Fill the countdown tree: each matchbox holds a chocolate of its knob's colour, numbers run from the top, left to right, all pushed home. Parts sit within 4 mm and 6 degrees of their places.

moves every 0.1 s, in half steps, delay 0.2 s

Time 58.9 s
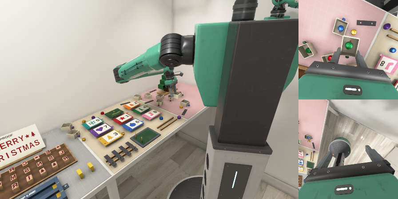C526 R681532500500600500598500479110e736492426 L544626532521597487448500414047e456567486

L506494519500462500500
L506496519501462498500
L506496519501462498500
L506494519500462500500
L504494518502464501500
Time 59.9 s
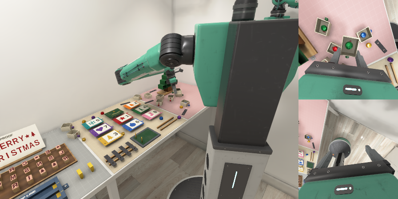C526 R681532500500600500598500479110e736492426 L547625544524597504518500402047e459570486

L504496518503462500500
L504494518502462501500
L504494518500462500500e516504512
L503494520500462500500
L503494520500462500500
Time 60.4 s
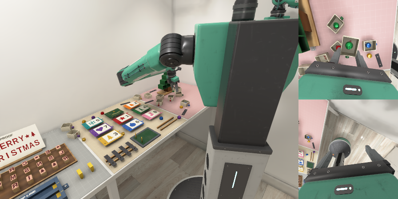C526 R681532500500600500598500479110e736492426 L549624550521597513552500415047e462572488

L503496520500462500500
L504496518502462501500
L503494517503462500500
L503494517501462498500
L503496517500464500500
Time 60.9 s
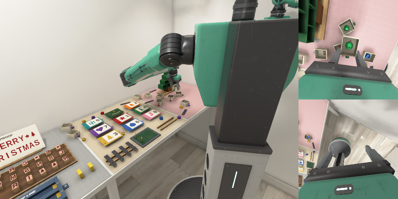C526 R681532500500600500598500479110e736492426 L550623555515597519579500439047e466575490

L503494520502464501500
L503494520502462501500
L503496517500462500500
L503496517500462500500
L503494517500462500500
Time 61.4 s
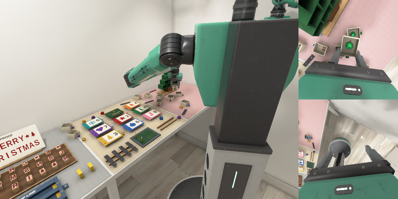C526 R682532500500600500598500479110e736492426 L551622560508597523595500468047e471577492

L503494517501462498500e525504516
L500494517502462501500
L500494517502462501500
L497494518500462500500
L495496516500462500500
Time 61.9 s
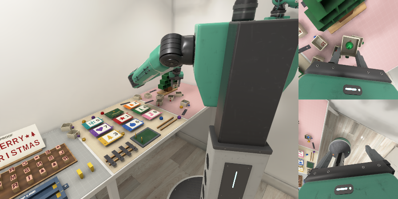C526 R682532500500600500598500479110e736492426 L552621566498597524600500507047e479580496

L494496515503462500500
L491496516503462500500
L491498516500464500500
L489498515500464500500
L488496513500464500500
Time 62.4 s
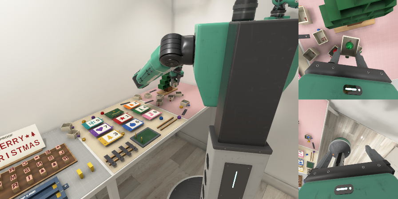C526 R682532500500600500598500479110e736492426 L550620571491597523592500539047e484581498

L485496511500466500500
L488498506502474501500
L492498504502482501500
L494498501500490500500
hold
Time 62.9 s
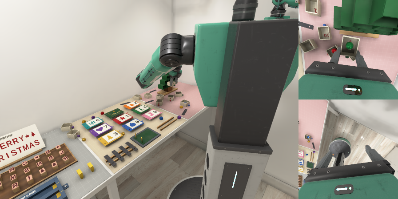C526 R682532500500600500598500479110e736492426 L547620574484597518574500567047e490582500

hold
L494496505500500497500e499490504
L485496514498498496500
L477496521
L476498519
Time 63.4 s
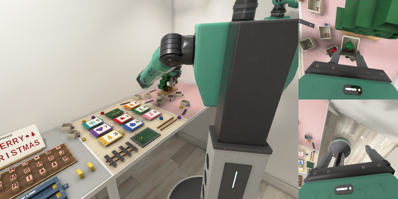C526 R682532500500600500598500479110e736492426 L546620576484597517572500569047e489581500

L485498511
hold
hold
hold
hold
L487498511
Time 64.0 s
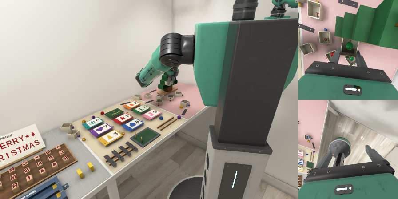C526 R682532500500600500598500479110e736492426 L542620579485597516572500570047e489580501

L476498522
L475498524
L481498516501498498510
L490498507501498498508
hold
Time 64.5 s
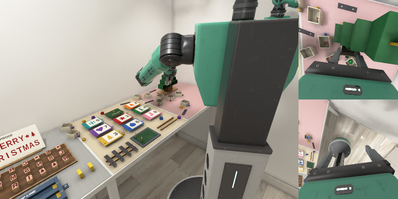C526 R682532500500600500598500479110e736492426 L538620584485598516571499570053e488579502

hold
L501498496503502502500
L508500489512502511500
L516500482520500520500
L518502479523500522500
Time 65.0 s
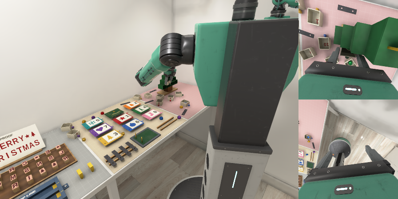C526 R682532500500600500598500479110e736492426 L538620584484597518572499570055e488579502

L518502479525500523500
L518502479525500523500
L519500481523500522500
L511500488514500515500e511502505
L502498494
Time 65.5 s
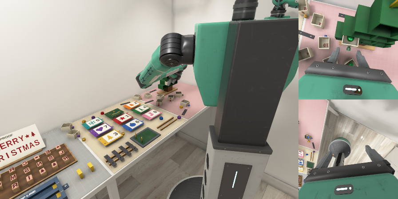C526 R682532500500600500598500479110e736492426 L543621579464585539572498570055e489582499

hold
L497498498500500500469
hold
hold
hold
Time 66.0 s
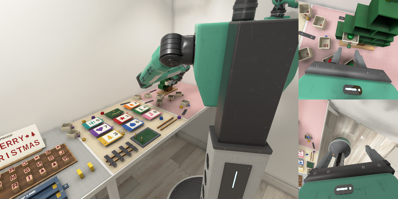C526 R682532500500600500598500479110e736492426 L544621578460581542572499570032e490582500

L497498500
L487498511
L476498522
L472500524
L475500521
L480498517
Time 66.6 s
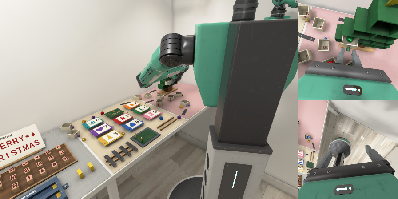C526 R682532500500600500598500479110e736492426 L542621580460581542572499570024e489582500

L482498514
L490498507
L496498502
hold
hold
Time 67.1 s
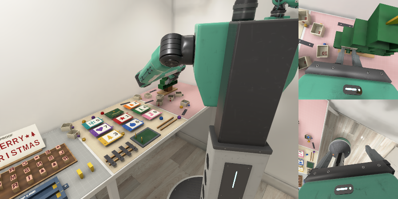C526 R682532500500600500598500479110e736492426 L537621585460581542572499570024e488580500

L511498485
L524498471
L536500454500502497500
L540502445498504496520e503510492
L533506442494514495500
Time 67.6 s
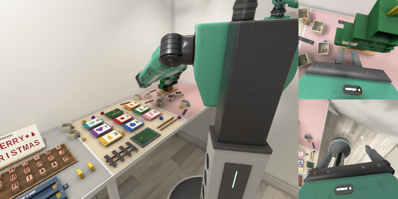C526 R682532500500600500598500479110e736492426 L541621580461582542572499569024e488582499

L523512442489526492500
L515516439484532488500
L512514439483532490500
L512516437483532490500
L513516435482534491500
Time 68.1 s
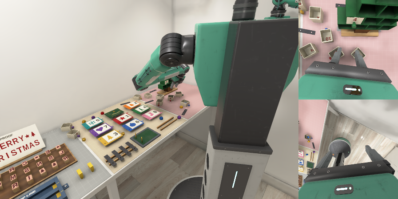C526 R681532500500600500598500479110e736492426 L548625564477589540586500551044e481584493

L512516437480534493500e466494482
L512516437480534493500
L510514435482532494500
L510514433481532496500
L510516433480534497500
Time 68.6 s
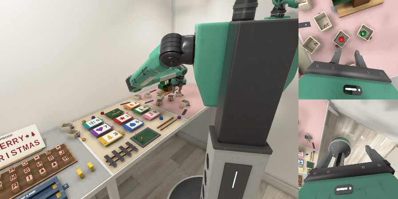C526 R682532500500600500598500479110e736492426 L551629548493595530597500524044e473584489

L510514435480534497500
L509514434480532500500
L507514433480532503500
L509514434480532503500
L508512439482530501500
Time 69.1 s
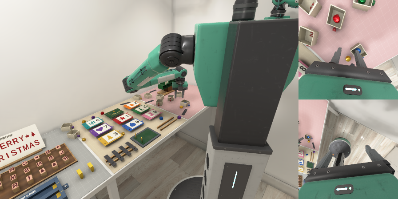C526 R682532500500600500598500479110e736492426 L554634528501599511599500490044e468583484

L504510454486524502500
L500506470490516503500
L502502484
Le501494506
L498498499500500500500
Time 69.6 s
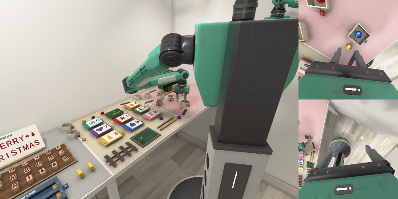C526 R682532500500600500598500479110e736492426 L555636518500600500596500471044e468584484

hold
L498500499
L501512498
L504524498
L501536498
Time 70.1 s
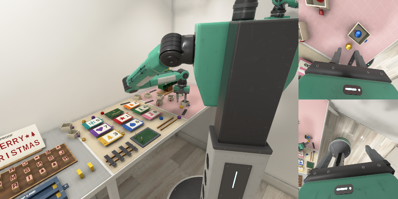C526 R682532500500600500598500479110e736492426 L555636518500600500596500471044e468583485

L498540499
L498532499500500500500
L500520497
L500508497
hold
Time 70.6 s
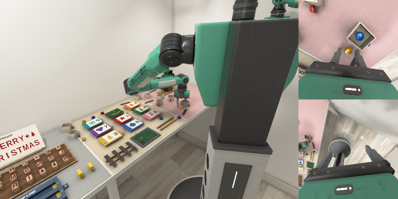C526 R682532500500600500598500479110e736492426 L556646518500600500596500471044e469586483

hold
L500498500500500500479
hold
hold
hold
hold
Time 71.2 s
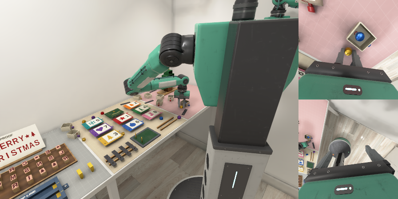C526 R682532500500600500598500479110e736492426 L556646518500600500596500471025e469586483

hold
L498482499
L498462499
L492438504
L480426510
L451446526500504500500
L425476542500506500500
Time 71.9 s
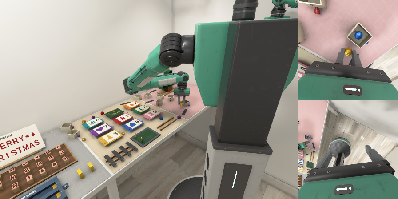C526 R682532500500600500598500479110e736492426 L555637519500600500596500471025e467582484

L409494550500506500500
L405500552500506500500
L405502552500506500500
L405504552500506500500
L405504555500506500500
